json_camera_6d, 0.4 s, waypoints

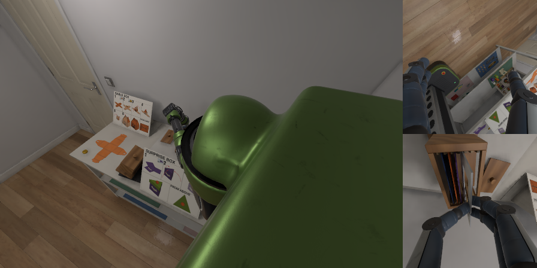R -144 -49 1102, -17 35 92, -99 -10 -14, 0, tips 0 -7 144, 12 6 146, -12 5 146. L -545 900 227, -22 27 94, -43 -89 16, 126, tips 0 75 145, 12 -74 147, -12 -74 147. Base. Head -67 46. Camera 1815, 0 -70 -72
{"right": {"position": [-0.144, -0.049, 1.102], "rotation": [-0.039, 0.933, -0.358, -0.985, -0.095, -0.142], "gripper": 0.000, "thumb": [0.000, -0.007, 0.144], "index": [0.012, 0.006, 0.146], "middle": [-0.012, 0.005, 0.146]}, "left": {"position": [-0.545, 0.900, 0.227], "rotation": [-0.874, 0.373, -0.311, -0.434, -0.887, 0.157], "gripper": 0.126, "thumb": [0.000, 0.075, 0.145], "index": [0.012, -0.074, 0.147], "middle": [-0.012, -0.074, 0.147]}, "base": [0.000, 0.000, 0.000], "head": [-1.162, 0.801]}

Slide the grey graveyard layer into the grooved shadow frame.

{"right": {"position": [-0.144, -0.016, 1.136], "rotation": [-0.032, 0.931, -0.364, -0.985, -0.091, -0.146], "gripper": 0.000, "thumb": [0.000, 0.021, 0.127], "index": [0.012, -0.018, 0.131], "middle": [-0.012, -0.022, 0.130]}, "left": {"position": [-0.545, 0.900, 0.227], "rotation": [-0.874, 0.373, -0.310, -0.434, -0.887, 0.156], "gripper": 0.126, "thumb": [0.000, 0.075, 0.145], "index": [0.012, -0.074, 0.147], "middle": [-0.012, -0.074, 0.147]}, "base": [0.000, 0.000, 0.000], "head": [-1.161, 0.801]}
